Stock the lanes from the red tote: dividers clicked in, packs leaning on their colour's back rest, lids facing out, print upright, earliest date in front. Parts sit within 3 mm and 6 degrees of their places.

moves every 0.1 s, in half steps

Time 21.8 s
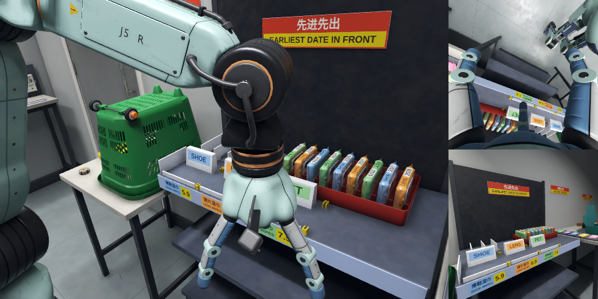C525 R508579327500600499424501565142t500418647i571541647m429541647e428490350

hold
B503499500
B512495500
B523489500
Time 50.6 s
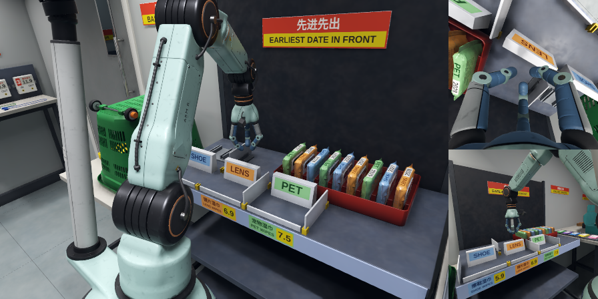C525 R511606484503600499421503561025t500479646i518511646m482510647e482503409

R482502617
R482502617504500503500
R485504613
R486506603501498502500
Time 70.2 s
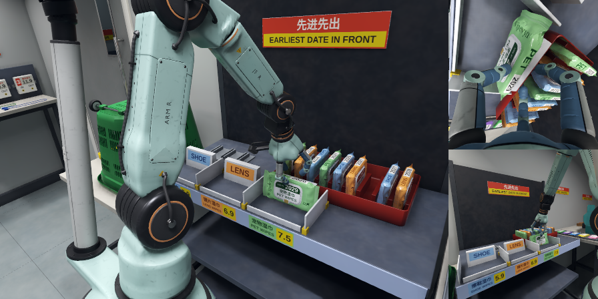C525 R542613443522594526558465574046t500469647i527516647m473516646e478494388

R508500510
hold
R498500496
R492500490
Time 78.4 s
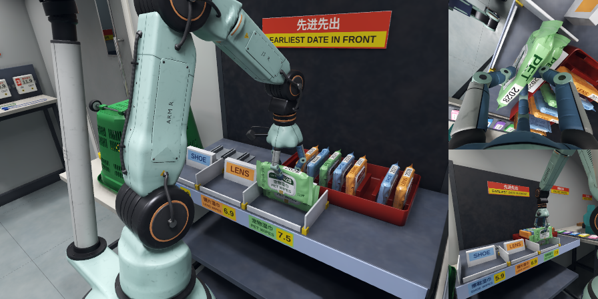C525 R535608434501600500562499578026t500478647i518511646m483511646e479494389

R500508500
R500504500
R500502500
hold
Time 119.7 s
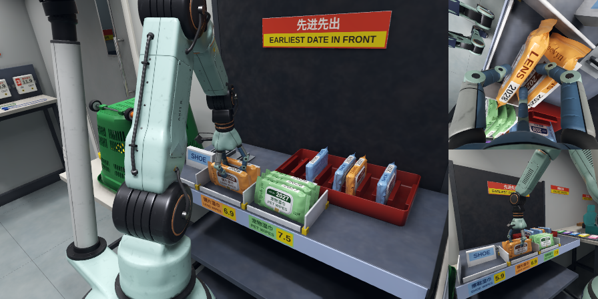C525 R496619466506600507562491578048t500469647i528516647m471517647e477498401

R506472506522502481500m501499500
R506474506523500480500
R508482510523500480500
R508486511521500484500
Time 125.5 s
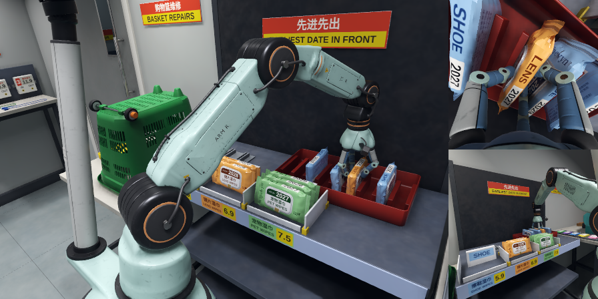C525 R593622451505600497421506561028t500477646i518511645m481511645e521527411

Rt500514494i483490492m516490492
Rt500509497i490494496m509494496
Rt500504500i498498500m502498500
R500496500t500501501i503501502m497501502
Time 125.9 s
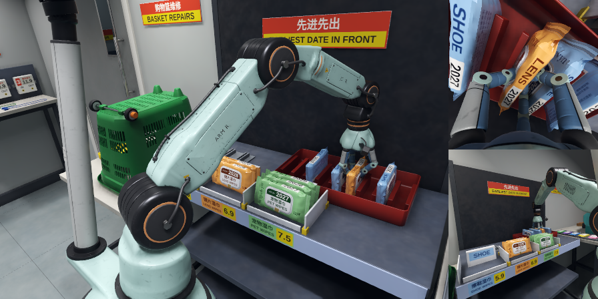C525 R593622451505600497421506561014t500482645i511508643m488507643e521527411

R500482500t500501500i504501502m497501502
R500462500t500502500i503500502m497501502
R500428500t500502500i503500502
R499400498t500501500m498500501
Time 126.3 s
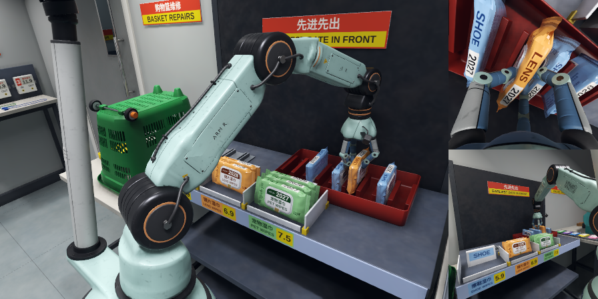C525 R593614451505600497421506561021t500480646i514510645m485510645e519524410

R497388499
R494396501498504501500
R472418504498514501500i501499500m499499501
R446442505500524500500
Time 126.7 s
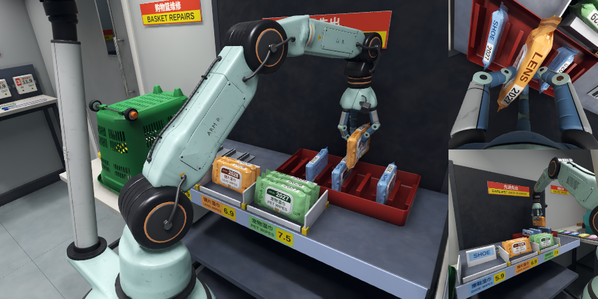C525 R589590451505600497426506567023t500479647i515510646m484511646e514518407

R413466507501538502500m499499500
R388484509501550502500i501499500m499499500
R380496511501554502500
R380500509502554504500
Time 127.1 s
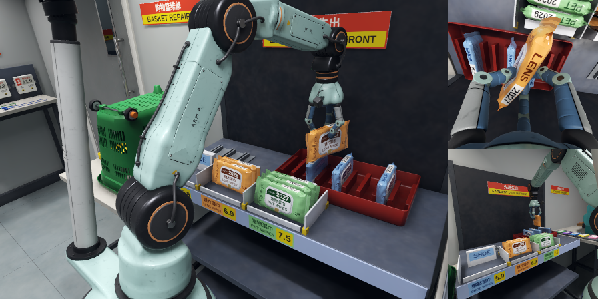C525 R565587453504600497455505589024t500479647i516511646m484511646e499506403

R378502510502554504500
R378500510501554502500
R378500510503556501500
R378500510504556503500i501499500
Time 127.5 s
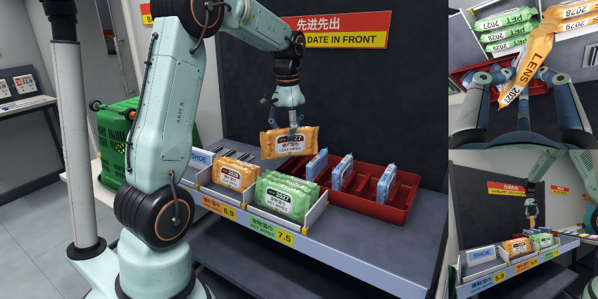C525 R539587456503600498494502600024t500479647i516511646m484511646e484498396

R380500511502554504500
R379500512501556502500
R379500512501556502500
R378502510504554503500
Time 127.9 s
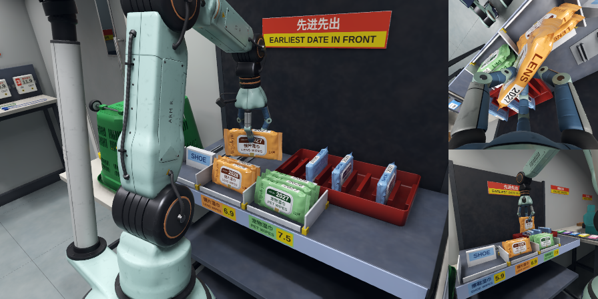C525 R512587458502600499535500594024t500479647i516511646m483511646e475493388

R385512511504550503500
R398528510501546502500
R430554509501532502500
R460576506501518502500
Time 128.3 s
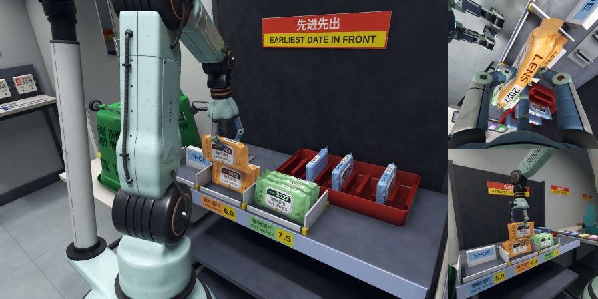C525 R493596460502600500560499580024t500479647i516511646m483511646e472492385

R483576502501508502500
R496564500
R500542500
R500524500
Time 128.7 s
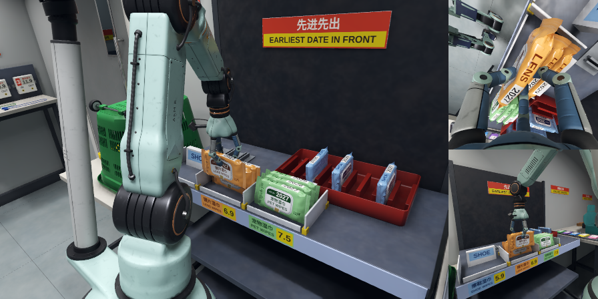C525 R492608460501600500562499578024t500479647i516511646m483511646e474494391

R500510500
R501504502
R501502502
hold
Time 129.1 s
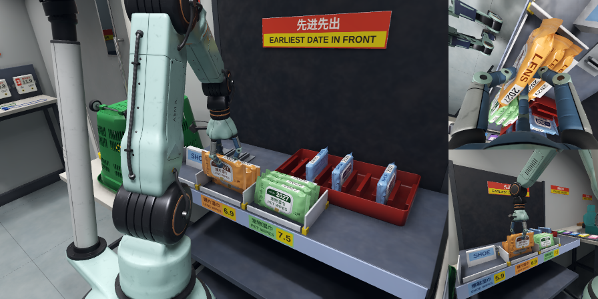C525 R492609461501600501562499578024t500479647i516511646m483511646e475494392

hold
hold
hold
R499512498
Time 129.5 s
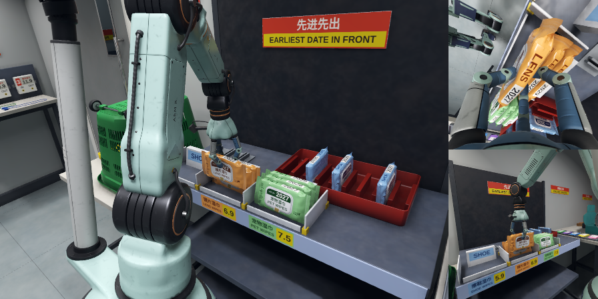C525 R492609461501600501562499578024t500479647i516511646m483511646e475494392

R499528498499502498500
R497542499
R498548501497502499500
R501540502
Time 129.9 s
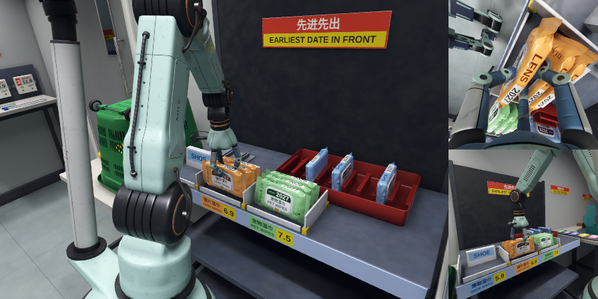C525 R492619460502600499563500578024t500479647i516511646m483511646e476496398

R504526503
R502514504
R501508502m499499500
R500502500t500499500i503500500m497500500
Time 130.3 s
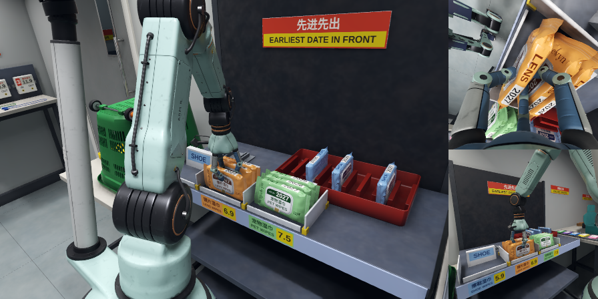C525 R492622461502600499563500578024t500479647i516511646m483511646e477498401

R498500496t500494500i507503500m493503500
R496498497t500491500i510504500m490504500
R496498497t500492499i509504500m491504500
R498498496504498498500
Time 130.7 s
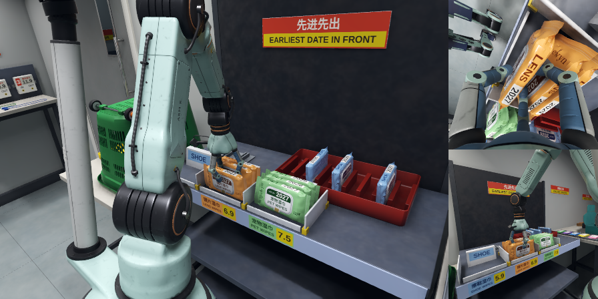C525 R492621460502600499563499578043t500470646i525515646m475515646e477497400

R498494496509498495500t500498500
R500484500514500492500
R505476504518500488500
R506474506521498484500
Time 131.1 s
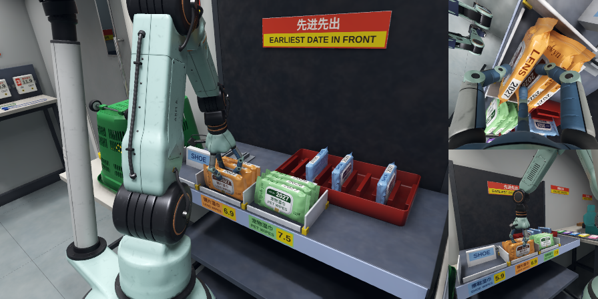C525 R492618461509599511562486577046t500469647i527516646m473516646e475495394

R506476506524500482500
R507482508523500480500
R508486511521500484500
R510492515513500491500
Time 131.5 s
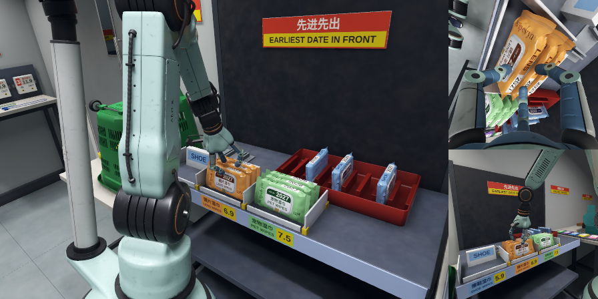C525 R494614464521594527558466574046t500469647i527516646m473516646e473493386

R510498515
R508500510
hold
R498500496
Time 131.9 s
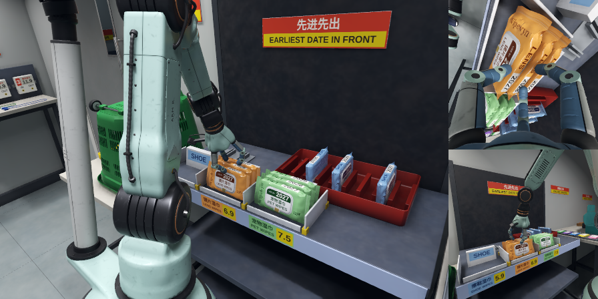C525 R495613465522594527558465574046t500469647i527516646m473516646e473493387

R492500490
R492500490
R493500492
hold
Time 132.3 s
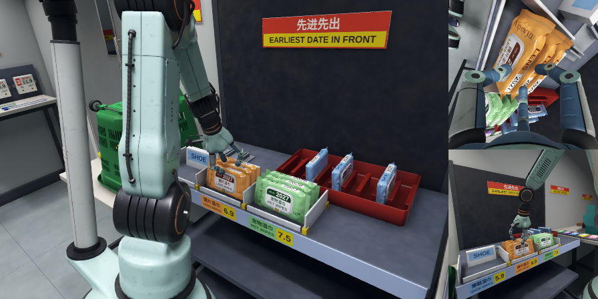C525 R494613463522594527558465573046t500469647i527516646m473516646e472493386

hold
hold
hold
R500494496495500503500
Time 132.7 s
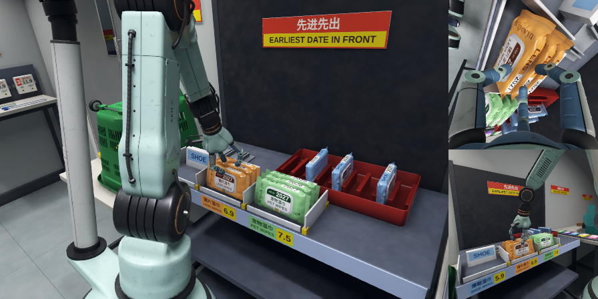C525 R494613463522594527558466574046t500469647i527516646m473516646e472493386

R494488489489500508500
R477490471484500513500
R462500455484500513500
R463522454489500508500
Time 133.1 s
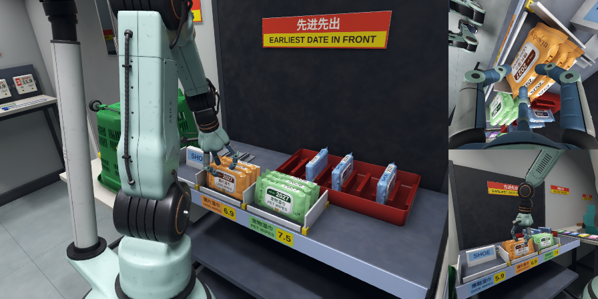C525 R488613456514598517561478576046t500469647i527516646m473516646e472492382

R473546467494500506500
R487574484498500501500
R498586496503500496500
R504566503506500494500
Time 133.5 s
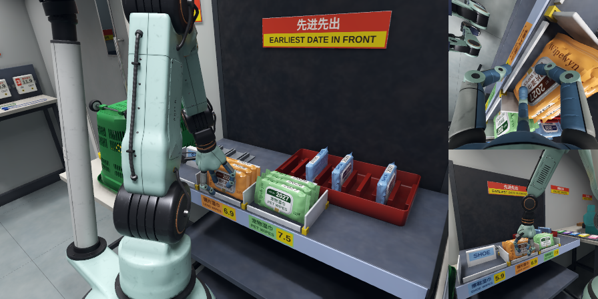C525 R486628453514598517560478577046t500469647i527516646m473516646e473494392

R506538506511500494500
R507516508
R505504509504500498500
R508500510
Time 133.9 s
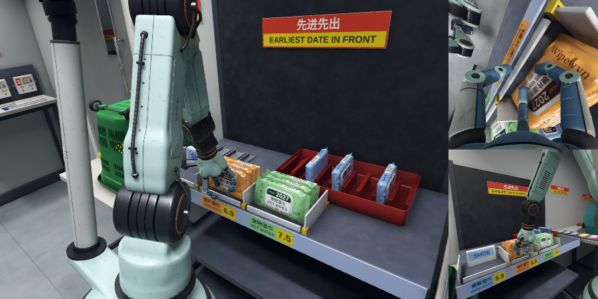C525 R486631454516596521560474576046t500469647i527515646m473515646e474496397

R507500508m500501501
hold
R502500504i500501501
R501500502m500502501
R500500500i500502501
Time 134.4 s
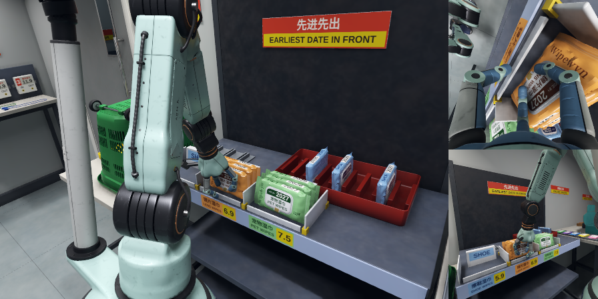C525 R487631455517596521560473576045t500469647i527514647m473514647e474496398

R499500498
R499500498i500503500m500503500
R497500499
R496500497m500503500
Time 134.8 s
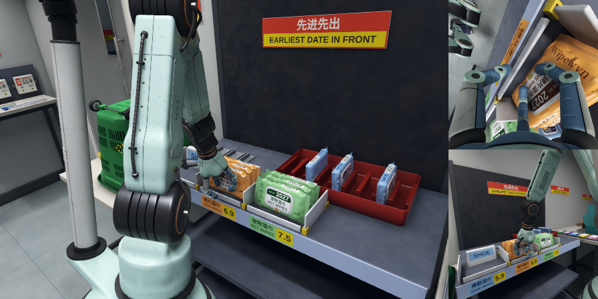C525 R487631455517596521560473576046t500469647i527515647m473515647e474496397

R495500496m500503500
R496500493
R495500491496500502500
R492500490494500506500i500499500
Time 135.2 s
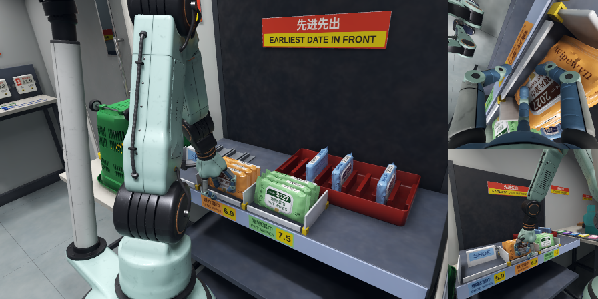C525 R486631453516597519560475576047t500469647i527517647m473517647e474496396

R492498490492500507500m500499500
R493494492492500507500m500498500
R495490496
R499486498496500502500
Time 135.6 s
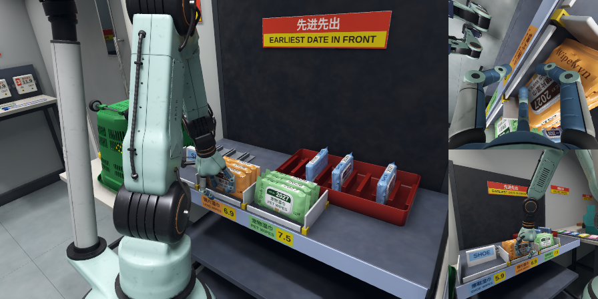C525 R484630452512598515561480577046t500469647i527516647m473516647e474495395

R502486504496500502500
R504490507
hold
hold
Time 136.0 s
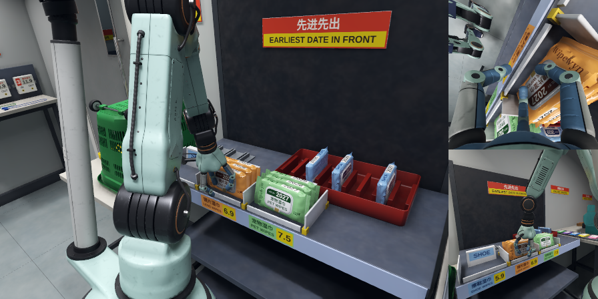C525 R485628452512598514561482577046t500469647i527516647m473516647e474495394

hold
R506488506
R511478512
R513482516
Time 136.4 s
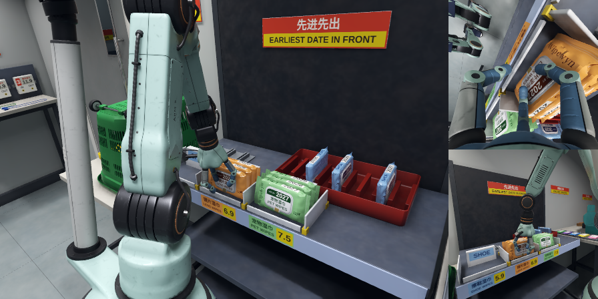C525 R487625454512598514561482577046t500469647i527516647m473516647e474494392

R513492516
R510498515
R508500510
hold
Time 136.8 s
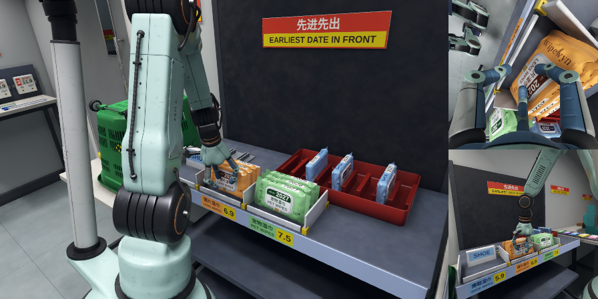C525 R488624456512598514561482577045t500469647i527515647m473514647e474495393

hold
Rm500502500
R500500500m500503500
R497500499
R496500497i500502500m499503500
R498502496m499503500
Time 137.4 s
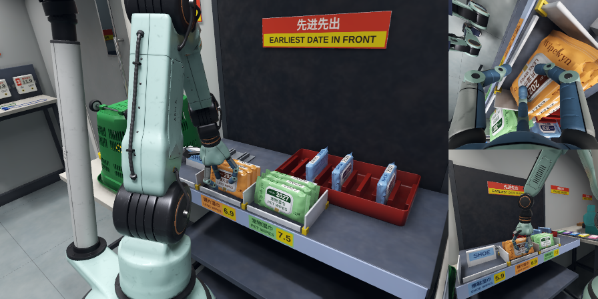C525 R488624456512598514561482577045t500469647i526515647m473515647e474495393

R498502496
R495500496
R494500494
R493500492m500502500
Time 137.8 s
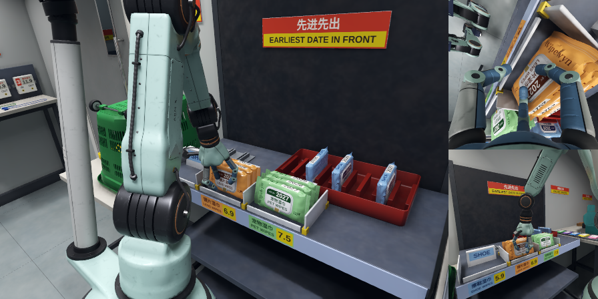C525 R487624455512598514561481577047t500469647i527516647m473516646e474494392

R493500492i500499500
R496500493m500499500
R498500496
hold
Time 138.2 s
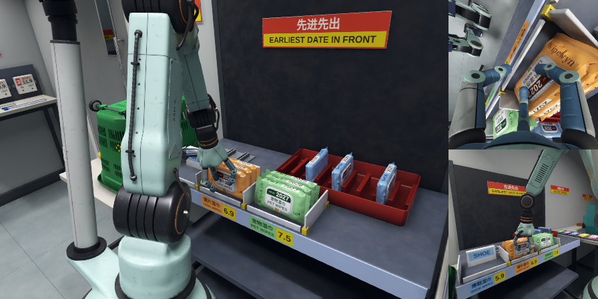C525 R486624454512598514561482577046t500469647i527516647m473516646e473494391

hold
R495494496
R493488492
R498480496
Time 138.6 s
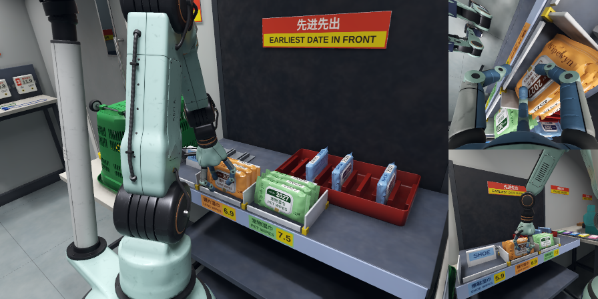C525 R485623453512598514561481577046t500469647i527515647m473516646e473494389

R505476504
R510484515
R515494519
R514500517
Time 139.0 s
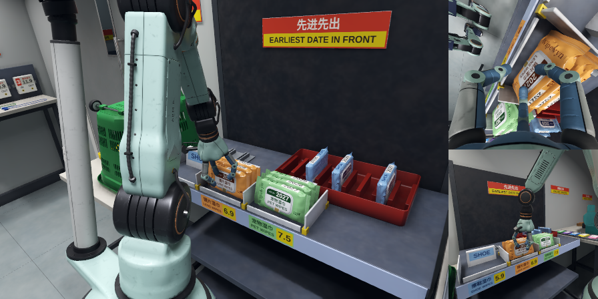C525 R488620455512598514561482577046t500469647i527515647m473516646e473493389

R509500513
R507500508
R506500506
R505500504
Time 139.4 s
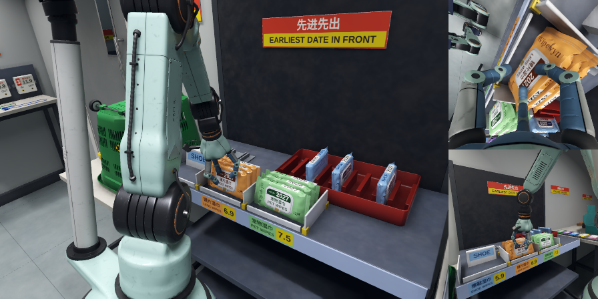C525 R489620457512598514561482577046t500469647i527515647m473515646e473494390

hold
hold
R497500499i501501500
Ri501502500
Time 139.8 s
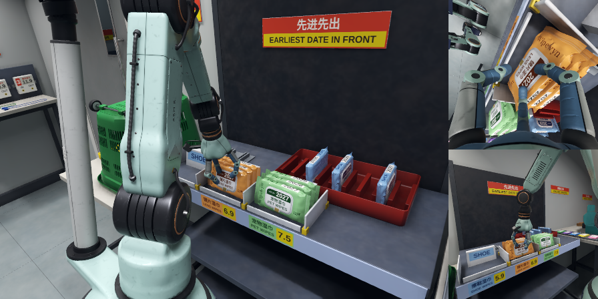C525 R489620457512598514561482577045t500469647i526515646m473515646e473494390

R499500498m500502501
R498500496
R497500495
R494500494
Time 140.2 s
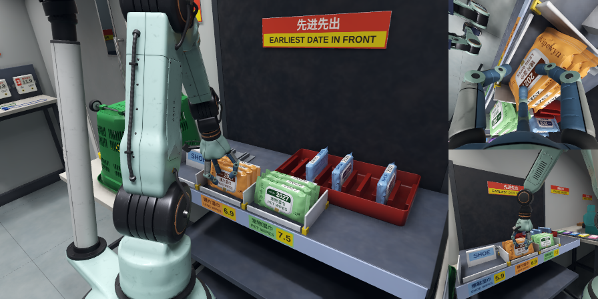C525 R489620457512598514561481577046t500469647i527516646m473516647e473494389

R494502494
R492502490i500499500
R492500489
R493498492m500499500
